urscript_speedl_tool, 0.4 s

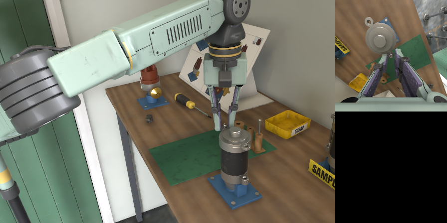R 99 332 571, 0 100 0, -99 0 17, 16. Base. Camera 497, -4 47 88, 100 9 0

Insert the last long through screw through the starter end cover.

speedl(in_tool([-0.001, -0.002, -0.020, 0.00, 0.00, -0.02]), a=5)
rq_move(217)
set_base([0.000, 0.000, 0.000])
